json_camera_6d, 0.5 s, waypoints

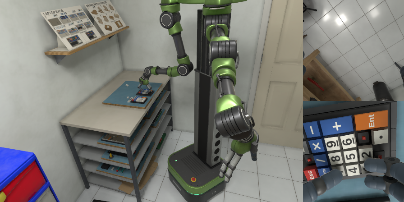R -59 -82 1899, 9 86 49, 91 13 -39, 26, tips 0 -22 130, 12 21 131, -12 20 130. L 308 228 699, 10 86 50, 87 -32 38, 126, tips 0 75 145, 12 -74 147, -12 -74 147. Base. Camera 906, -10 -86 -49
{"right": {"position": [-0.059, -0.082, 1.899], "rotation": [0.399, -0.487, 0.777, 0.913, 0.126, -0.389], "gripper": 0.026, "thumb": [0.000, -0.022, 0.130], "index": [0.012, 0.021, 0.131], "middle": [-0.012, 0.020, 0.130]}, "left": {"position": [0.308, 0.228, 0.699], "rotation": [-0.486, -0.396, 0.779, 0.868, -0.319, 0.380], "gripper": 0.126, "thumb": [0.000, 0.075, 0.145], "index": [0.012, -0.074, 0.147], "middle": [-0.012, -0.074, 0.147]}, "base": [0.000, 0.000, 0.000]}

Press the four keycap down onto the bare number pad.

{"right": {"position": [-0.044, -0.087, 1.889], "rotation": [0.398, -0.491, 0.775, 0.891, 0.008, -0.453], "gripper": 0.026, "thumb": [0.000, -0.022, 0.130], "index": [0.012, 0.021, 0.131], "middle": [-0.012, 0.020, 0.130]}, "left": {"position": [0.307, 0.228, 0.699], "rotation": [-0.486, -0.396, 0.779, 0.868, -0.319, 0.380], "gripper": 0.126, "thumb": [0.000, 0.075, 0.145], "index": [0.012, -0.074, 0.147], "middle": [-0.012, -0.074, 0.147]}, "base": [0.000, 0.000, -0.001]}
